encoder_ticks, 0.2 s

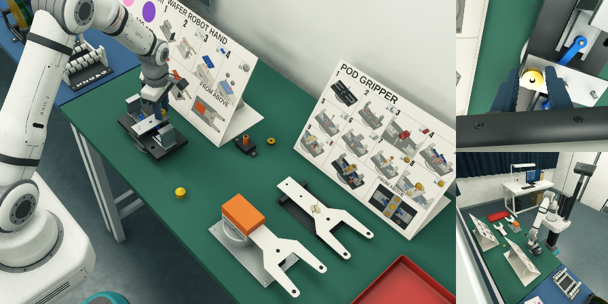R joints -21 42 103 0 35 -94, 565 191 92, 0 0 -100, -91 -42 0, 31. Torso joints 605. Base. Camera 24 -737 1142, 42 49 -76, 75 -66 0
1811,2528,3215,2044,2451,980,31,605,0,0,2048

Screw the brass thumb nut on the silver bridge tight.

1813,2530,3213,2050,2454,694,31,605,0,0,2048
